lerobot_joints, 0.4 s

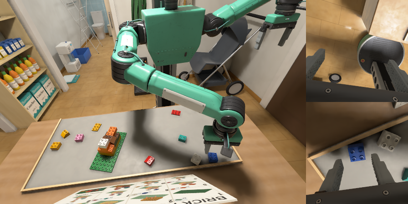R joints 89 8 -102 61 -85 79 70, 707 0 65, 0 1 -100, -29 -96 -1, 50. L joints -7 116 25 126 -59 88 -137, 398 370 320, 0 0 -100, 0 -100 0, 110. Torso joints 611. Base. Camera 954 -251 567, -76 9 -65, 17 98 -7
{"right_j1.pos": 89.4, "right_j2.pos": 7.7, "right_j3.pos": -101.7, "right_j4.pos": 61.5, "right_j5.pos": -84.7, "right_j6.pos": 78.5, "right_j7.pos": 70.4, "right_grip.pos": 46, "left_j1.pos": -6.7, "left_j2.pos": 115.8, "left_j3.pos": 25.4, "left_j4.pos": 125.7, "left_j5.pos": -59.2, "left_j6.pos": 88.4, "left_j7.pos": -137.4, "left_grip.pos": 100, "t1.pos": 610.9, "forward.pos": 0.0, "left.pos": 0.0, "turn_left.pos": 0.0}

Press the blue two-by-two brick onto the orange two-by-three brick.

{"right_j1.pos": 87.4, "right_j2.pos": 7.2, "right_j3.pos": -102.4, "right_j4.pos": 60.1, "right_j5.pos": -85.7, "right_j6.pos": 76.8, "right_j7.pos": 69.8, "right_grip.pos": 46, "left_j1.pos": -6.7, "left_j2.pos": 115.8, "left_j3.pos": 25.4, "left_j4.pos": 125.7, "left_j5.pos": -59.2, "left_j6.pos": 88.4, "left_j7.pos": -137.4, "left_grip.pos": 100, "t1.pos": 610.9, "forward.pos": 0.0, "left.pos": 0.0, "turn_left.pos": 0.0}
